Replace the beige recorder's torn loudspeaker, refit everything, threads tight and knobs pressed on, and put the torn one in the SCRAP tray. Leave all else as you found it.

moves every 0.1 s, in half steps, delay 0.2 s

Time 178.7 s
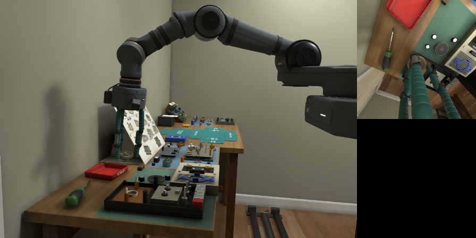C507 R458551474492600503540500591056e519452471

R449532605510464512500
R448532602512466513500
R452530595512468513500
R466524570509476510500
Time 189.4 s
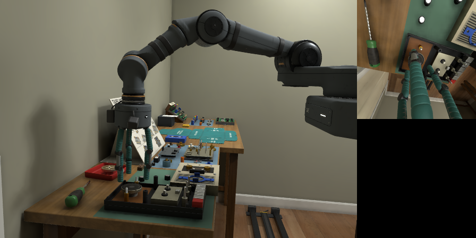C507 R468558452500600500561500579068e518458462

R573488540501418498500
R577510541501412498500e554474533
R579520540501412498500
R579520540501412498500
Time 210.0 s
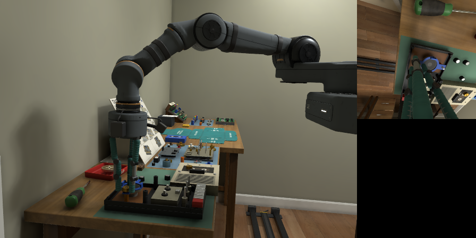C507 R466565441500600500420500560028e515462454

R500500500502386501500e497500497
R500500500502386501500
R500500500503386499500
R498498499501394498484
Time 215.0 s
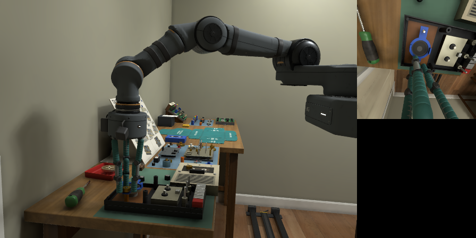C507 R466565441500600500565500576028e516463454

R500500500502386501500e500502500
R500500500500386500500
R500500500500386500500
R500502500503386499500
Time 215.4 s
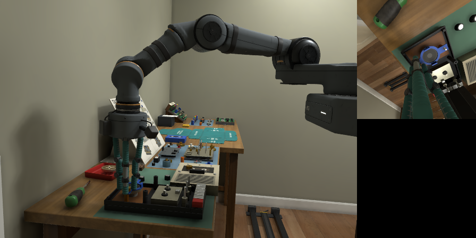C507 R466565441500600500484500599028e516462454

R500500500502386501500
R500500500502388501500
R501498503502388501500e502502501
R500500500500386500500
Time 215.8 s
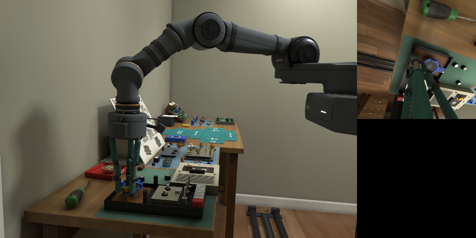C507 R466566441500600500414500552028e515461453

R500500500501386498500
R500500500503386499500
R501500498502386501500
R500500500500394500484
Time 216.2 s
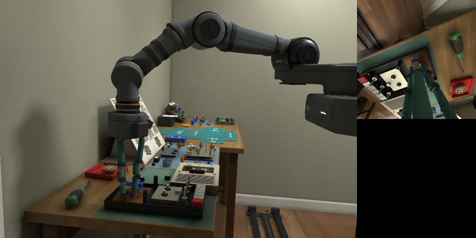C507 R466565441500600500405500468028e515461453

R499500502500434500500
R498500499500484500500
R501500498500544500500e506508502
R500500500500592500500
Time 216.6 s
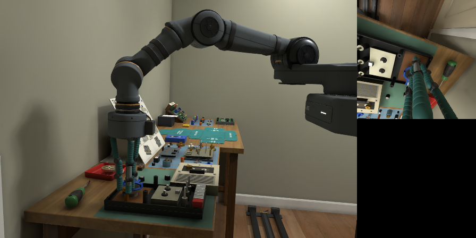C507 R466566441500600500441500419021e514460453

R500500500500612500500
R500500500500614500500
R500500500500614500500
R500500500498614499500
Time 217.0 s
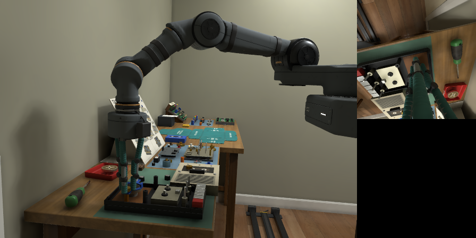C507 R466566441500600500403500474020e515461453

R500498500497614501500e506506507
R500498500497614501500
R500498500498614499500
R500498500498614499500
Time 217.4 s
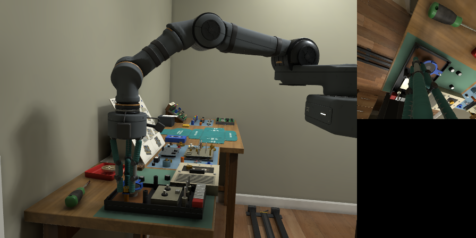C507 R466566441500600500418500557020e515462453

R500498500500614500500
R500500500500614500500e506506502
R500498500497614501500
R500498500497614501500
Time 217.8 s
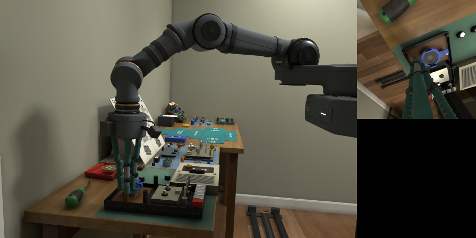C507 R466566441500600500490500599020e515462453

R500498500500614500500
R500498500500614500500e504508501
R500500500498614499500
R500500500497614501500
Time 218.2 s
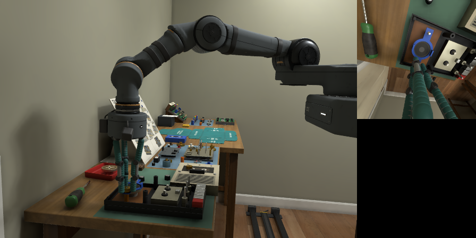C507 R466566441500600500570500572020e516463454

R500498500499614502500
R500498500500614500500
R500498500498614499500e504514506
R500498500498612499500
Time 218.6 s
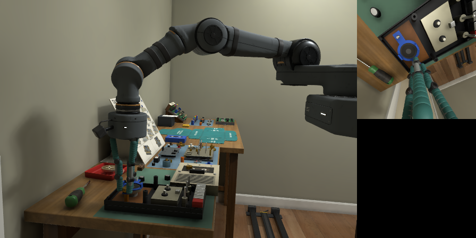C507 R466566441500600500600500493020e517465454

R500498500498614499500
R500500500500606500500
R500498500500566500500
hold
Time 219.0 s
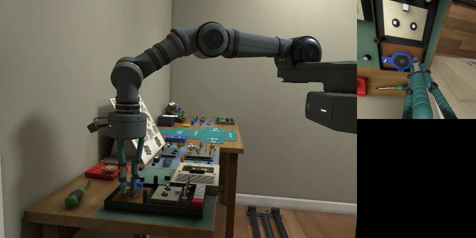C507 R466566441500600500560500420020e517467455

hold
R500498500500500500500
hold
R500498500500500500510
R500498500500500500508
R500500500500492500500
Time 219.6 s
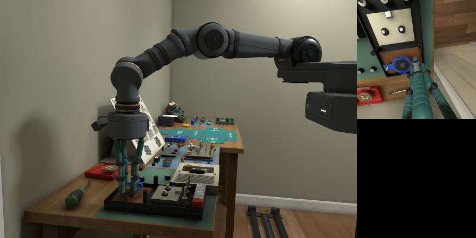C507 R466566441500600500544500410020e517467455

R500502500500452500500
R500502500500410500500
R500500500500390500500
R502500501502386501500
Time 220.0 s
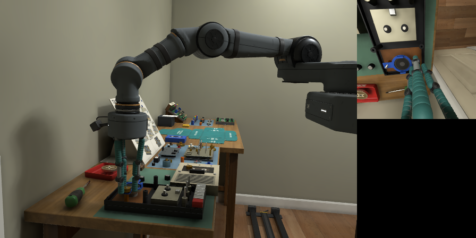C507 R466566441500600500557500418028e517467455

R502500501502386501500
R500498500500386500500e499500502
R500500500500386500500
R500502500502386501500
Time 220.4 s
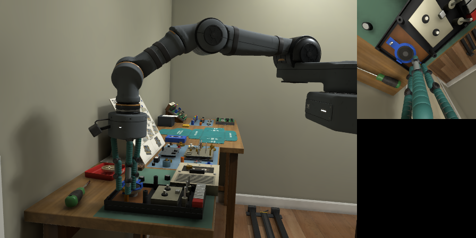C507 R466566441500600500599500489028e516464454

R500502500502388501500
R498498499500388500500
R500498500500386500500
R502500501500386500500e499498497
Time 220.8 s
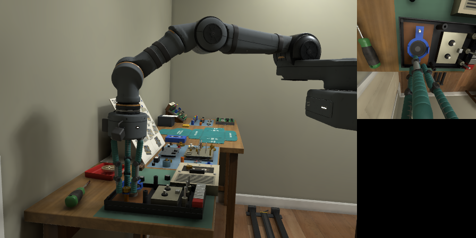C507 R466566441500600500573500569028e516463454

R500500500502386501500
R500500500503386499500
R498498499503386499500
R500500500500386500500
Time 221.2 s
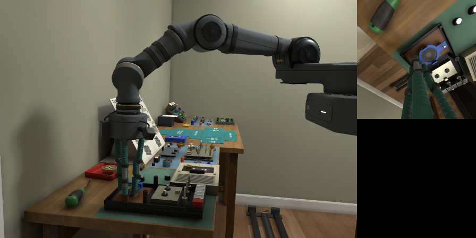C507 R466566441500600500495500600028e516462454

R500500500500386500500e499502502
R502500501502386501500
R500500500502388501500
R500502500500388500500
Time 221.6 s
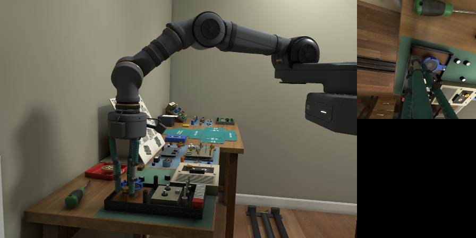C507 R466566441500600500420500560028e515461454

R500500500500386500500
R500500500502386501500
R500500500502386501500e499500497
R500500500502394501484
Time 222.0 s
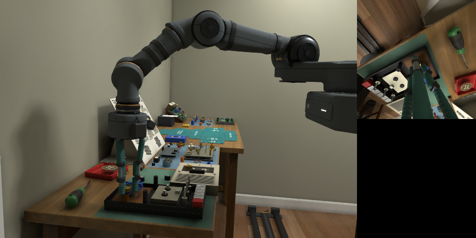C507 R466566441500600499402500479028e514460453

R500500500502434501500
R500500500500486500500
R500500500500546500500
R500500500500592500500e504508501
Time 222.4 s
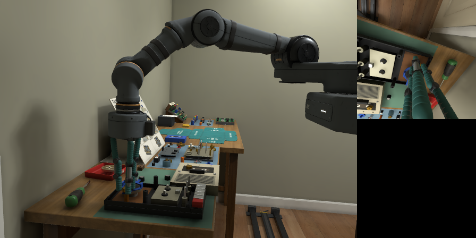C507 R466566441500600500440500420024e514460453

R500500500498610499500
R500500500498614499500
R500500500498614499490
R500500500498614499500
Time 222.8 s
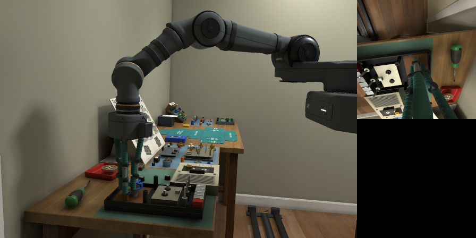C507 R466566441500600500407500464020e515461453

R500500500498614499500
R500500500498614499500e501506503
R500500500498614499500
R500500500498614499500
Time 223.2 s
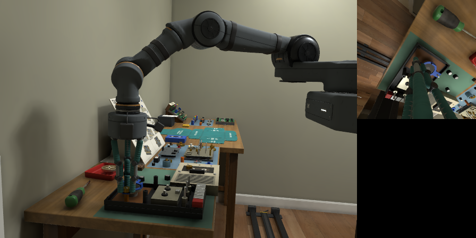C507 R466566441500600500412500548020e515461453

R500500500497614501500e504510506
R500500500497614501500
R500500500497612501500
R500500500498612499500
